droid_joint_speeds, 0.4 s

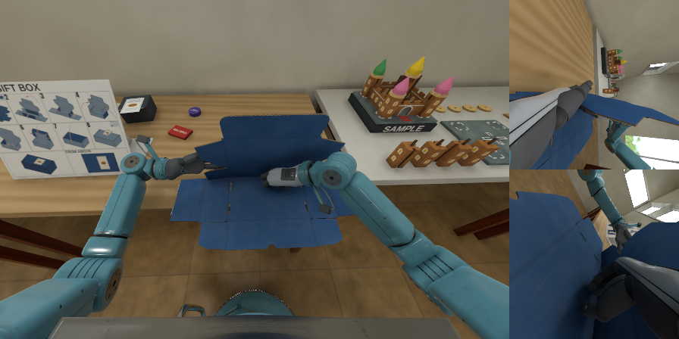R joints 33 27 -36 114 50 -65 -43, 480 -66 820, 38 7 -92, 13 98 13, 23, tips 15 28 124, 21 66 125, 4 66 125. L joints 29 18 -4 83 107 -91 51, 455 116 939, -49 -79 37, -59 61 53, 28, tips 55 -104 74, 27 -143 97, 5 -150 105. Torso joints 252. Base. Head 0 52. Camera 164 0 1300, 62 0 -78, 0 -100 0

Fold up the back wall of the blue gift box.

[0.00, 0.00, 0.00, 0.00, 0.00, 0.00, 0.00, 0.67, 0.000, 0.000, 0.000, 0.000, 0.000, 0.000, 0.000, 0.000, 0.000, 0.20, -0.06, -0.02, -0.35, -0.05, 0.02, -0.17, 0.73, 0.000, 0.000, 0.000, 0.000, 0.000, 0.000, 0.000, 0.000, 0.000, 0.000, 0.000, 0.000, 0.000, 0.00, 0.00]
